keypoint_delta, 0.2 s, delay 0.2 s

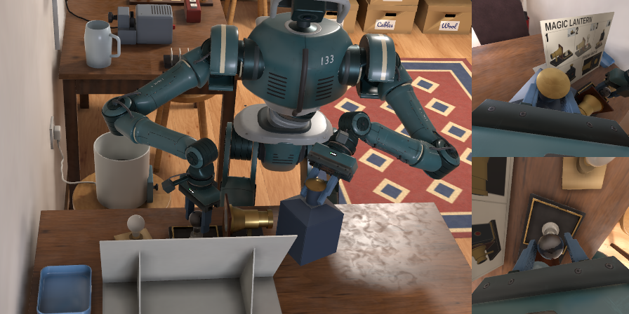R -4 1222 1495, 0 100 0, -63 0 78, 54. L 265 1068 1429, -47 57 -68, -83 -1 56, 35. Base. Camera 1314, 4 56 83, 100 -8 0

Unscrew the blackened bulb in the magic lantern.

R501500501450499481547500514 L500499500529501481471500521 B500500500
